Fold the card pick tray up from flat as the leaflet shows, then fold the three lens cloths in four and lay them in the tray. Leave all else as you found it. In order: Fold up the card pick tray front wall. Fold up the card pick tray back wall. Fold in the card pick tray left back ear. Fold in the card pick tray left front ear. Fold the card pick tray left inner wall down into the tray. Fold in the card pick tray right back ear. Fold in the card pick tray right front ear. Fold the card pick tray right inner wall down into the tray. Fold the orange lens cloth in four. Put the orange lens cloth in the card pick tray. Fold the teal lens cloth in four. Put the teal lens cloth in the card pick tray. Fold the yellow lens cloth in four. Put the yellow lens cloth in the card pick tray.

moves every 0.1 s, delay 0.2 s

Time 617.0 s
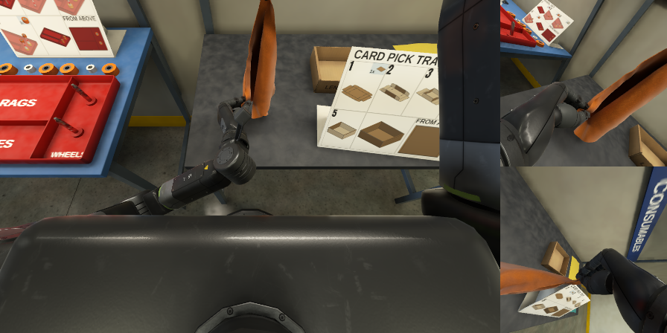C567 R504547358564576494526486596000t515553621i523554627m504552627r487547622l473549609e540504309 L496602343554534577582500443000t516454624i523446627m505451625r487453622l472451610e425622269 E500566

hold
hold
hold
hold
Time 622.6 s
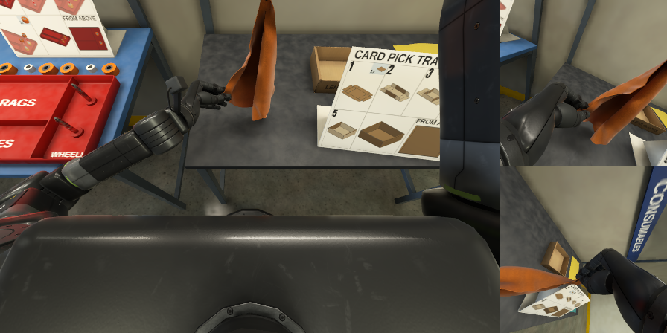C567 R505547358565576494526486596000t515553621i523554627m504552627r487547622l473549609e541504309 L482597345580547538543500410000t516453624i523446627m505450626r487453622l472451610e386597272 E500566

hold
hold
hold
hold
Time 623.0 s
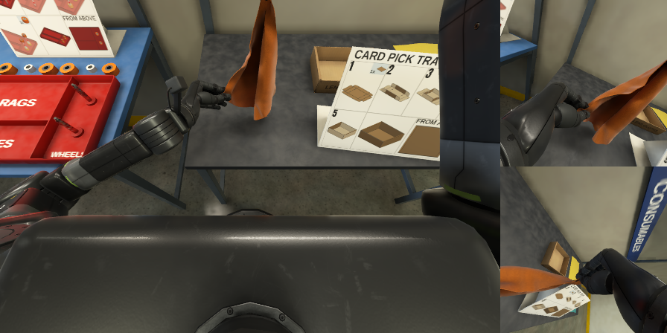C567 R505547358565576494526486596000t515553621i523554627m504552627r487547622l473549609e541504309 L482597345580547538543500410000t516453624i523446627m505450626r487453622l472451610e386597272 E500566

hold
hold
R502500499 L499498499500501501500
R505503499500498505500e514504505 L493497501500503505500
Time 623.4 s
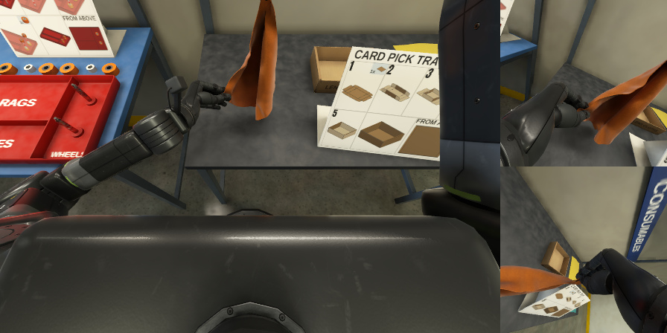C567 R505547358565576494526486596000t515553621i523554627m504552627r487547622l473549609e541504309 L482597345580547538543500410000t516453624i523446627m505450626r487453622l472451610e386597272 E500566

R509506499501495510500e527500504 L485495503500505509500
R512508499501494514500e534494500 L481493504499506512500
R512508499501494515500e534490496 L481492504499507512500
R511508498500494515500e534495497 L482489505499507513500t505462476
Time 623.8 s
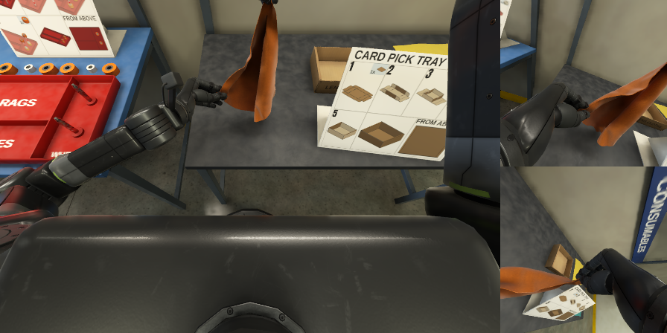C567 R506549358558581496523488597000t515553621i523554627m504552627r487547622l473549609e546505310 L478597346577553534539503408000t516453624i523446627m505450626r487453622l472451610e383592272 E500566

R511508498500493514500 L482489506499507513500
R511509498500493514500 L484487506499506513500
R512508499501494515500 L486485506499506512500
R512509500501494515500 L488484506499507513500
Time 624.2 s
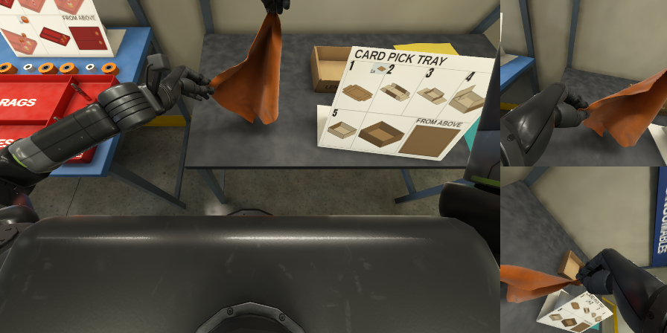C567 R510553358542591501516491598000t515553621i523553627m504552627r487547622l473549609e559502309 L470593348570566527530507405000t516452624i523445627m505450626r487453622l472451610e377581274 E500566

R512509500501494515500 L488483507499507513500
R512510499501494515500 L490482508499507513500
R512510499501494515500 L491481508499506512500
R512509499501494514500 L494480507499507512500
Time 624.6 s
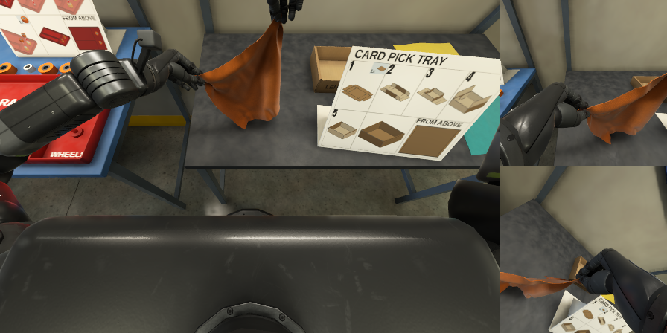C567 R513557358523597505510493599000t515553621i523553627m504551627r487547622l473549609e574506309 L465588350560577520520510402000t516452623i523445627m505450626r487453622l472451610e374572277 E500566

R512509499500494514500 L495478507499507513500e505482516
R512509499500494515500 L498477508499507513500e507482519
R512510500501493515500 L499476509499506513500
R512510500501493515500 L501477508499506512500
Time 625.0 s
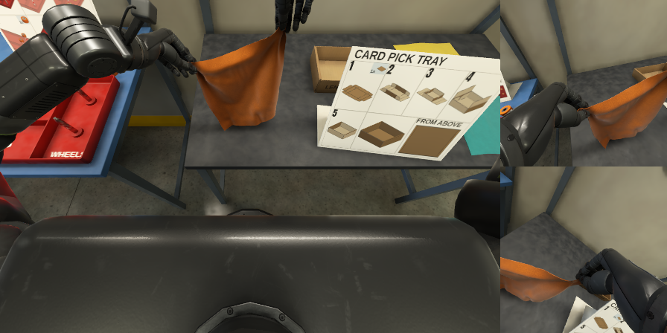C567 R516561358504600507504493600000t515553621i523553627m504551627r487547622l473549609e588513307 L461581353548587514509511401000t516452623i523445627m505450626r487453622l472451610e375566282 E500566

R512510499501494515500 L503475508499507512500
R512510499501494515500 L505475508499507513500
R511510499501494513500 L506476508499506512500
R508506499500496509500 L505484505500504508500
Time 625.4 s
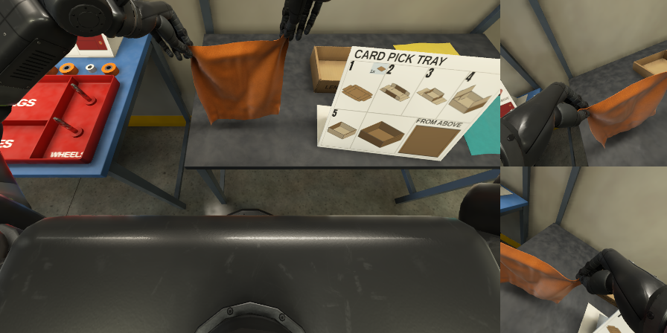C567 R519565358484598507496492600000t515553621i523553627m504551627r487547622l473549609e601522303 L461573357535593509499510400000t516452623i523445627m505450626r487453622l472451610e379560290 E500566

L502493501
R500499499
hold
hold
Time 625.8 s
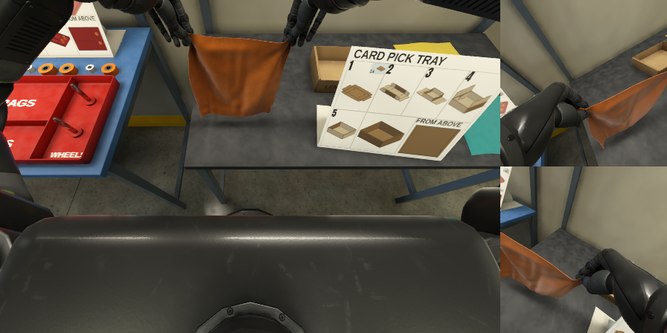C567 R521568358474596506493492599000t515553621i523553627m504550626r487547622l473549609e608528298 L462568358526596507493509401000t517452623i523445627m505450626r487453622l472451610e383555296 E500566

hold
hold
hold
hold
